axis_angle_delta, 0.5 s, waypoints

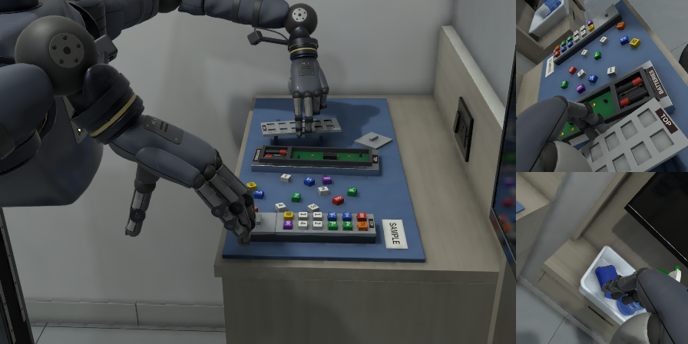R 319 -347 260, 0 0 -100, 100 0 0, 96, tips 15 -12 123, 21 106 124, 4 106 125, -13 107 122, -28 104 102. L 481 370 59, 0 1 -100, -9 100 1, 57, tips 15 -11 124, 24 -83 125, 6 -83 125, -10 -40 59, -21 -40 53. Base. Camera 403 -959 643, -1 89 -47, 100 0 -3

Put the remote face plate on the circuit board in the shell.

right position: 0.0 0.0 0.0
left position: 1.2 -2.3 0.7; rotation: -0.01 -0.01 1.00 42.2; gripper: 4.2; thumb: 0.1 -2.1 -0.3; index: -0.1 1.2 -0.1; middle: 0.0 1.1 -0.2; ring: -0.1 -0.1 -0.2; little: 0.0 -0.1 -0.1
base: 0.0 0.0 0.0
